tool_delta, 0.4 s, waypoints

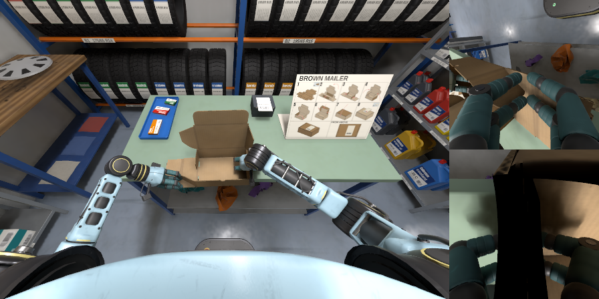R 101 605 338, -2 92 39, -100 -1 -2, 3, tips 19 -9 108, 19 10 107, -19 11 108, -19 -8 108. L -189 587 245, 70 72 6, -72 69 7, 5, tips 19 11 132, 19 -10 131, -19 -3 129, -19 11 132. Base. Head 0 55. Camera 1490, 0 82 57, 100 0 0

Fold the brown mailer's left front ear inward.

R502501503502498503497t500511490i500485486m500484486r500515485 L462469518500511496498t500497498i500500500m500484505r500498500 B500500500
